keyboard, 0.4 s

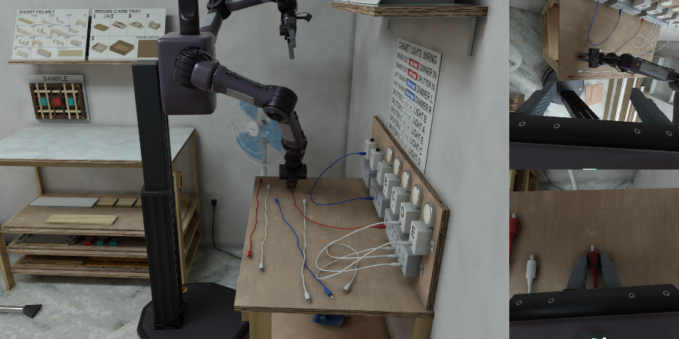R 149 747 1706, -1 84 55, 100 0 2, 19. L 159 214 1911, 9 87 -49, -3 -49 -87, 110. Base. Camera 1622, 0 37 93, 100 1 0

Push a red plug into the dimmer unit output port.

R> r1 w1 x19
